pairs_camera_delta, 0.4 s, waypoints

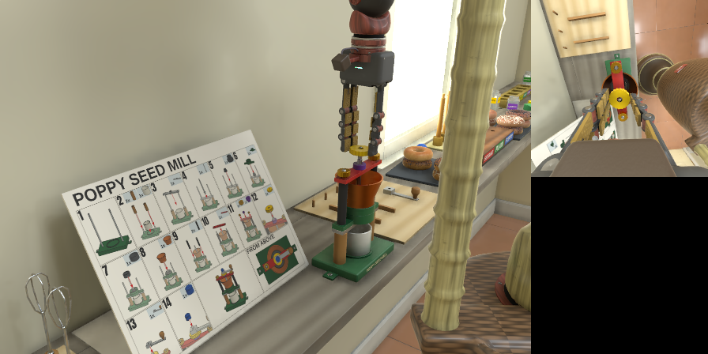R 190 -69 1009, 0 93 36, 73 25 -64, 41. Base. Camera 564, -1 -93 -36

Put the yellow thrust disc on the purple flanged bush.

position x=+0 y=+15 z=+6 grip=-6 | base forward=+0 left=+0 turn_left=+0.0
